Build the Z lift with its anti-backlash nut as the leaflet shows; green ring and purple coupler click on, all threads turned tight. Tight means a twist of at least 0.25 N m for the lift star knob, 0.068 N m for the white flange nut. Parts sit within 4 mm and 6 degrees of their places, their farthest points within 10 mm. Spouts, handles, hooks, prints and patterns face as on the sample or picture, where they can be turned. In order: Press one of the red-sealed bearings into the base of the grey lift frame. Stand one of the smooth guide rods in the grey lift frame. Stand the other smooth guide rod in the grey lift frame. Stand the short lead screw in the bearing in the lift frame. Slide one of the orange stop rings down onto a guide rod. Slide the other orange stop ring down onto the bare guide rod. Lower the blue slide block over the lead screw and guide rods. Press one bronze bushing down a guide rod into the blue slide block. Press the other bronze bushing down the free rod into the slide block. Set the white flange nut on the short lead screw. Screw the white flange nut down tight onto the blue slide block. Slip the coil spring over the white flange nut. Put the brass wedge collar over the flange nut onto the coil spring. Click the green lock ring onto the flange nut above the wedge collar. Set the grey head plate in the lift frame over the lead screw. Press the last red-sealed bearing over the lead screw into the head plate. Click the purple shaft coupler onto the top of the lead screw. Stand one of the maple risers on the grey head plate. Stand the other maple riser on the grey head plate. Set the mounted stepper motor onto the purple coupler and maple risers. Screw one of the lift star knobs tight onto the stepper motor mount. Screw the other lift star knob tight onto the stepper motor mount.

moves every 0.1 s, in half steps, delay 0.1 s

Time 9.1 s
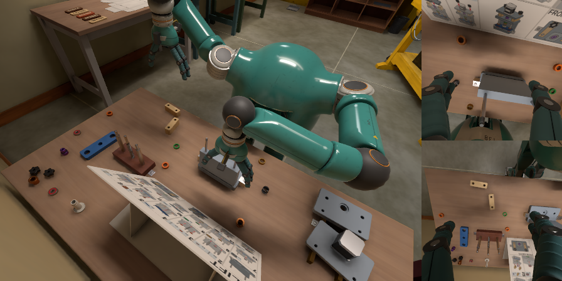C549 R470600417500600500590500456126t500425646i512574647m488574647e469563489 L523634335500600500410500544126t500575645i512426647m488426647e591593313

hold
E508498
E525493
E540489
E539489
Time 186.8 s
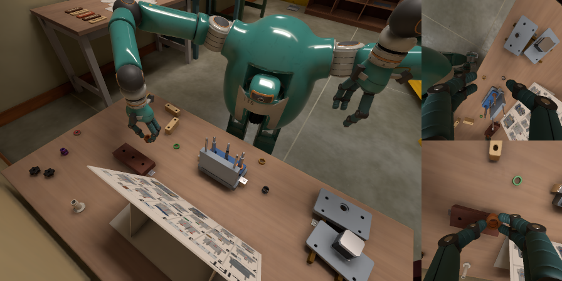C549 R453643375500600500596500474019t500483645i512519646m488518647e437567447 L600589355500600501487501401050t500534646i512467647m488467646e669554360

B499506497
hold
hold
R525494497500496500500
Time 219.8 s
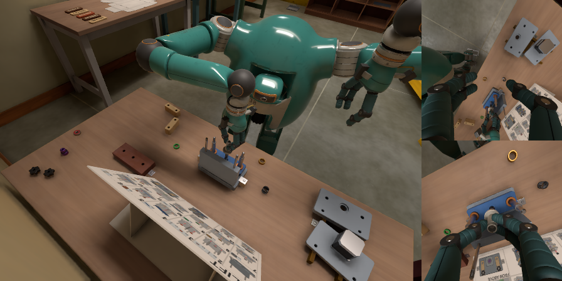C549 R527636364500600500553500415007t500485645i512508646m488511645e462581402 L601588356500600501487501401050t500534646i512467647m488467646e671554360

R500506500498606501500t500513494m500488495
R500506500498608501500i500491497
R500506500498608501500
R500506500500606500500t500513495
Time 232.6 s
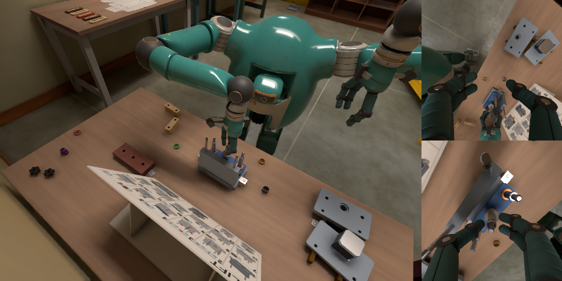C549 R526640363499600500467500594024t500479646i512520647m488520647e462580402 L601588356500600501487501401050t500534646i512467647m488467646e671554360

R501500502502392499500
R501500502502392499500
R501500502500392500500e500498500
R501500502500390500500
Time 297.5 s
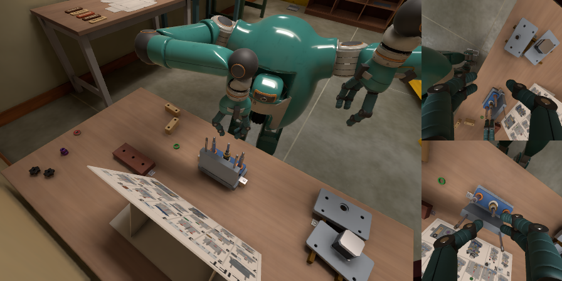C549 R524622365500600500600500499029t500476646i512523646m488522646e460572405 L601589356500600501487501401050t500534646i512467647m488467646e671554360

hold
hold
hold
hold
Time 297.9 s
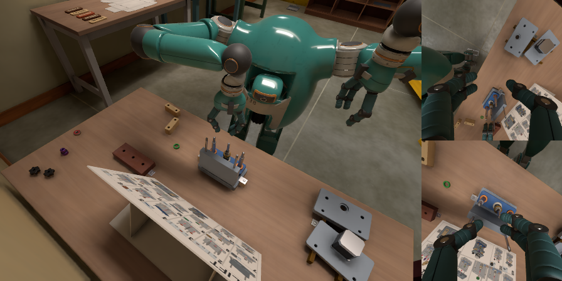C549 R522621366500600500600500498029t500476646i512523646m488522646e459572406 L601588356500600501487501401050t500534646i512467647m488467646e671554360

Ri500501500m500501501
Rt500493502i500508502m500508502
Rt500477505i500524505m500524505
Rt500461503i500538503m500538503
Rt500458498i500538499m500538499
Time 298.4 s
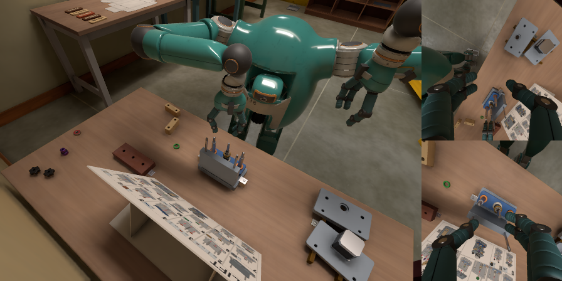C549 R522621366500600500600500498072t500455651i512544651m488544651e459572406 L601588356500600501487501401050t500534646i512467647m488467646e671554360

Rt500470495i500530495m500530495
Rt500484495
hold
hold
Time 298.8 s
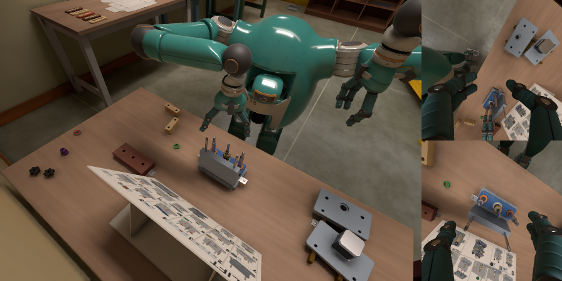C549 R522621366500600500600500498126t500425646i512573647m488573647e459572406 L601588356500600501487501401050t500534646i512467647m488467646e671554360

R478504510500502500500t500504500i500496500m500496500
R456510520500506500500t500513500i500488500m500488500
R435518531500510500500i500488500m500488500
R420522538500512500500t500510499i500490499m500489499
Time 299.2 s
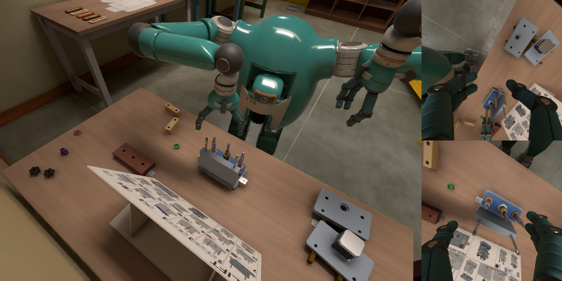C549 R513623370500600500600500494110t500436646i512563647m488563647e453573413 L601589356500600501487501401050t500534646i512467647m488467646e671554360

R415524540500512500500t500507500i500490500m500489500
R413524541502512499500t500506500i500489500m500488500
R413524543502514499500t500505500i500488500m500488500
R415528542500514500500t500506500i500489499m500488497
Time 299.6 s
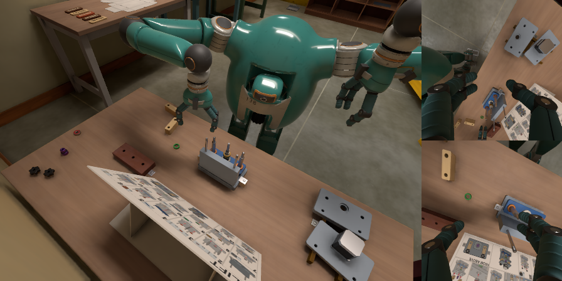C549 R494629379500600500599500484089t500444646i512551647m488549647e442575433 L601589356500600501487501401050t500534646i512467647m488467646e671554360

R420540538500512500500t500507500i500489494m500488492
R429552533500512500500t500508500i500488488m500487485
R447570524500514500500t500509498i500488486m500489487
R469586514500514500500t500509494i500489490m500492492
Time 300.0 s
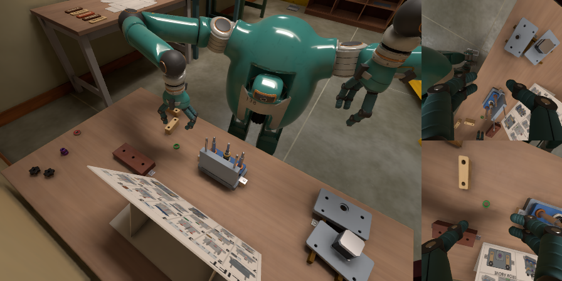C549 R478640386500600500597500474064t500453645i512534636m488532633e437577449 L601588356500600501487501401050t500534646i512467647m488467646e671554360

R487594505500512500500t500510491i500497495m500497497e497530503
R496592500500512500500t500510488i500497498m500498499e499532492
R499574498500510500500t500511489i500498499
R500554500500506500500t500507497m500498499
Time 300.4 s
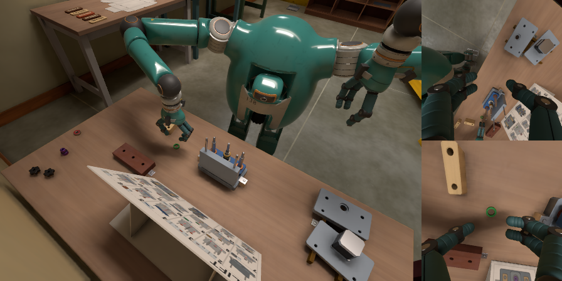C549 R476660387501600501594500466045t500466633i512529631m488529631e437584448 L601589356500600501487501401050t500534646i512467647m488467646e671554360

R500528500t500499505i500496499m500496499
Rt500496503i500499500m500499500
R502500499t500501496
Rt500504494
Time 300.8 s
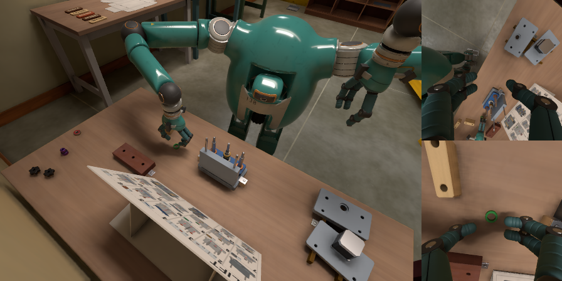C549 R477663387500600500594500465043t500467634i512527630m488527630e437586448 L601588356500600501487501401050t500534646i512467647m488467646e671554360

hold
Rt500498500
R500510500500502500500t500501499i500501500
R498528501
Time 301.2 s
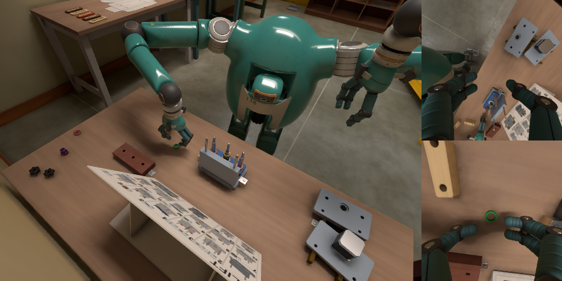C549 R477664387500600500593500464041t500469630i512527631m488527630e437586448 L601588356500600501487501401050t500534646i512467647m488467646e671554360

R496538501t500502499
R498538501
R498528501
R500514500
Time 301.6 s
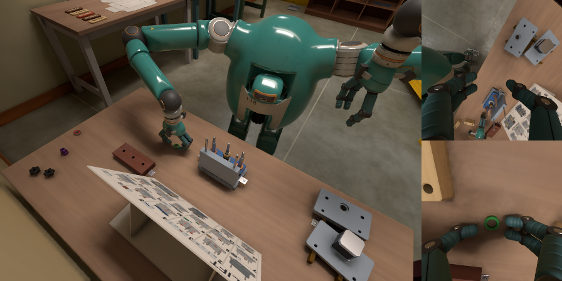C549 R476672387501600500593500464040t500471629i512528631m488527630e437590447 L601589356500600501487501401050t500534646i512467647m488467646e671554360

hold
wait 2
R500502500
R500506500
R500510500
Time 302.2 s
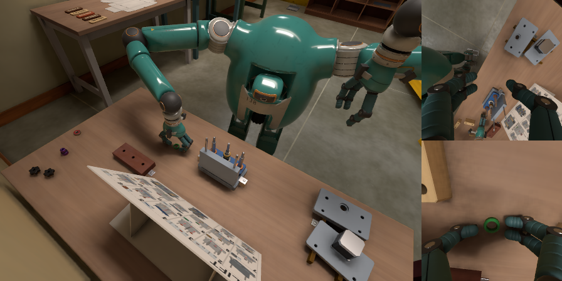C549 R476673387500600500593500464040t500471629i512528631m488527630e437591447 L601588356500600501487501401050t500534646i512467647m488467646e671554360

R500510500
R500500500
Rm500501501
hold
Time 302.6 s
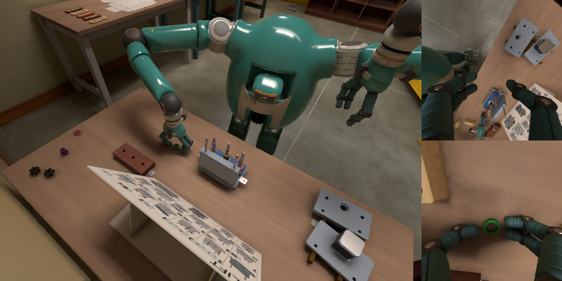C549 R476673387501600500593500464040t500471629i512528630m488527630e437591447 L601589356500600501487501401050t500534646i512467647m488467646e671554360

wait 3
Rt500502500i500499500m500499500
Rt500505500i500495500m500495500
hold
R498500501t500504500i500495500m500495500
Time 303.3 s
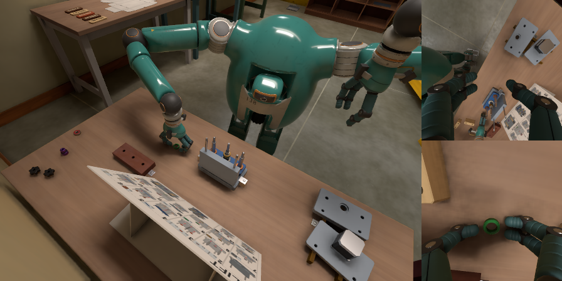C549 R476673387501600500593500464035t500473629i512525630m488525630e437591447 L601589356500600501487501401050t500534646i512467647m488467646e671554360

Ri500495500m500495500
R500502500t500502500i500495500m500495500
Rt500503500i500495500m500495500
Rt500503500i500495500m500495500
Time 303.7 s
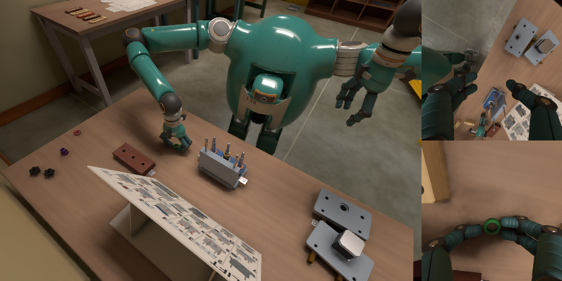C549 R476674387500600500593500464026t500477629i512520630m488519630e437591447 L601588356500600501487501401050t500534646i512467647m488467646e671554360

Rt500504500i500495500m500496500
R500502500t500504500i500495500m500496500
Rt500499500i500501500m500496500
Rt500499500i500499500m500500501
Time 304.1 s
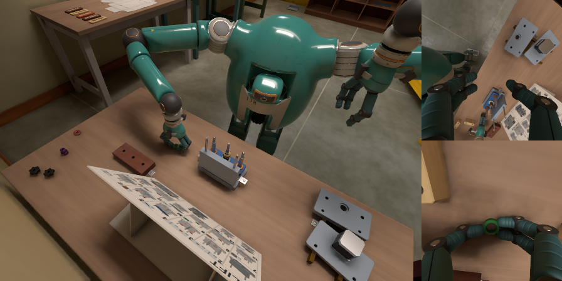C549 R476673387500600500593500464019t500479629i512516631m488515630e437591447 L601588356500600501487501401050t500534646i512467647m488467646e671554360

Rt500502499i500498499m500499499
Rt500504499i500497499
hold
Rt500504499i500497499m500498499
